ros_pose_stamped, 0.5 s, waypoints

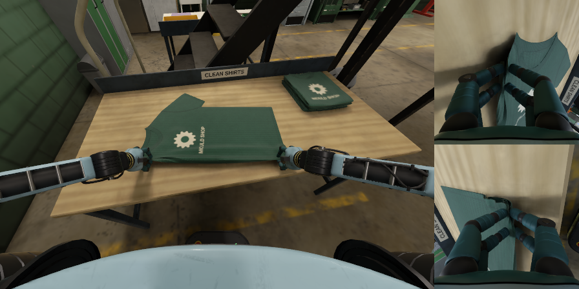R 448 -285 31, 58 1 -82, -82 -1 -58, 2, tips 18 -6 129, 19 12 130, -19 17 128, -19 -2 128. L 442 307 30, 57 0 -82, 82 1 57, 5, tips 19 10 130, 19 -11 130, -19 -17 129, -19 3 129. Base. Head 0 54. Camera 125 0 571, 58 0 -81, 0 -100 0
right_pose: {position: {x: 0.4483, y: -0.2853, z: 0.0307}, orientation: {x: -0.678, y: 0.670, z: -0.212, w: 0.215}}
right_gripper: {position: 0.0022}
right_thumb: {thumb_x: 0.0183, thumb_y: -0.0060, thumb_z: 0.1293}
right_index: {index_x: 0.0186, index_y: 0.0124, index_z: 0.1296}
right_middle: {middle_x: -0.0186, middle_y: 0.0171, middle_z: 0.1284}
right_ring: {ring_x: -0.0186, ring_y: -0.0017, ring_z: 0.1279}
left_pose: {position: {x: 0.4418, y: 0.3069, z: 0.0302}, orientation: {x: 0.671, y: 0.678, z: 0.213, w: 0.213}}
left_gripper: {position: 0.0049}
left_thumb: {thumb_x: 0.0186, thumb_y: 0.0098, thumb_z: 0.1298}
left_index: {index_x: 0.0186, index_y: -0.0114, index_z: 0.1295}
left_middle: {middle_x: -0.0186, middle_y: -0.0172, middle_z: 0.1286}
left_ring: {ring_x: -0.0186, ring_y: 0.0034, ring_z: 0.1288}
base: {forward: 0.0000, left: 0.0000, turn_left: 0.000}
head: {pan: 0.000, tilt: 0.949}

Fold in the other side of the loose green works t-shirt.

right_pose: {position: {x: 0.4481, y: -0.2862, z: 0.0302}, orientation: {x: -0.678, y: 0.670, z: -0.212, w: 0.216}}
right_gripper: {position: 0.0370}
right_thumb: {thumb_x: 0.0183, thumb_y: -0.0268, thumb_z: 0.1310}
right_index: {index_x: 0.0186, index_y: 0.0263, index_z: 0.1309}
right_middle: {middle_x: -0.0186, middle_y: 0.0266, middle_z: 0.1312}
right_ring: {ring_x: -0.0186, ring_y: -0.0271, ring_z: 0.1310}
left_pose: {position: {x: 0.4417, y: 0.3070, z: 0.0303}, orientation: {x: 0.671, y: 0.677, z: 0.215, w: 0.212}}
left_gripper: {position: 0.0365}
left_thumb: {thumb_x: 0.0186, thumb_y: 0.0264, thumb_z: 0.1310}
left_index: {index_x: 0.0186, index_y: -0.0268, index_z: 0.1313}
left_middle: {middle_x: -0.0186, middle_y: -0.0261, middle_z: 0.1314}
left_ring: {ring_x: -0.0186, ring_y: 0.0271, ring_z: 0.1311}
base: {forward: 0.0001, left: -0.0002, turn_left: 0.000}
head: {pan: -0.002, tilt: 0.948}
